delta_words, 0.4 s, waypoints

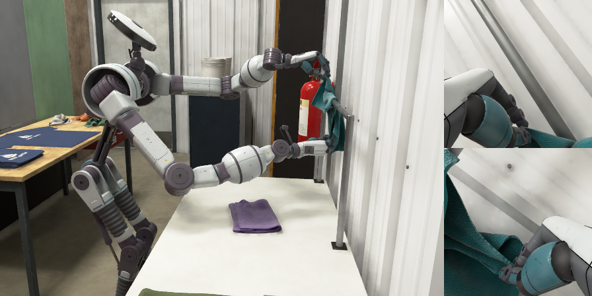R 478 436 1720, 67 3 74, 74 -2 -67, 0, tips 43 55 151, 30 67 156, 7 50 149. L 467 144 1812, 73 67 -9, -67 74 9, 0, tips 26 -44 155, 31 -65 155, 6 -59 151. Base. Camera 1502, 0 26 97, 100 0 0

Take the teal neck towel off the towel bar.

R right 2 down 2 near 1 tipnear 1 tipleft 3t483528487i498473488m500499500 L right 8 down 12 away 4 tipaway 0t500461483i498523489m501504498 B500500500
